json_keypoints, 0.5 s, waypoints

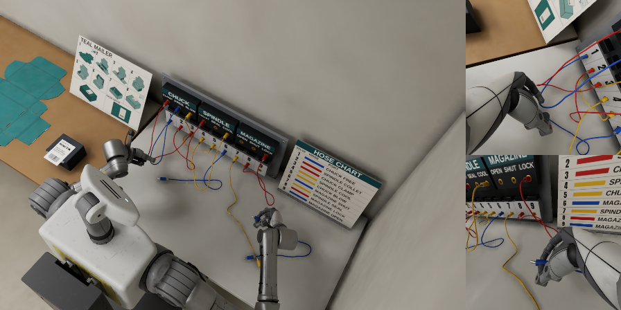R 558 -281 69, -12 63 -76, 99 4 -12, 1, tips 18 38 122, 21 61 123, 7 48 68, -11 46 60. L 514 219 131, 47 -69 -55, -19 -69 70, 12, tips 16 -31 122, 18 -71 123, 7 -47 80, -11 -44 71. Base. Camera -201 -482 1715, 49 23 -84, 53 -84 8
{"right": {"points": [571.9, -357.3, 160.8, 547.3, -281.8, 70.2, 568.0, -280.9, 67.8], "thumb": [17.6, 37.7, 121.7], "index": [20.5, 61.2, 123.4], "middle": [7.4, 48.2, 68.1], "ring": [-10.7, 45.9, 60.4]}, "left": {"points": [456.6, 301.5, 196.3, 510.7, 207.8, 141.9, 516.6, 229.7, 119.5], "thumb": [16.4, -30.9, 122.1], "index": [18.2, -70.6, 123.3], "middle": [7.0, -47.2, 79.8], "ring": [-10.6, -43.5, 71.1]}, "base": [0.0, 0.0, 0.000]}

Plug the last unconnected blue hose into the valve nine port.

{"right": {"points": [548.9, -328.5, 182.9, 541.8, -240.2, 101.4, 558.4, -248.2, 93.7], "thumb": [18.6, 50.7, 117.6], "index": [21.2, 48.0, 116.4], "middle": [7.4, 48.3, 68.1], "ring": [-10.6, 45.4, 60.6]}, "left": {"points": [456.8, 302.4, 195.5, 510.8, 208.4, 141.4, 516.8, 230.8, 118.4], "thumb": [16.2, -31.1, 121.1], "index": [17.5, -70.7, 123.7], "middle": [7.0, -47.3, 80.0], "ring": [-10.7, -43.9, 71.4]}, "base": [-0.1, -0.6, 0.000]}
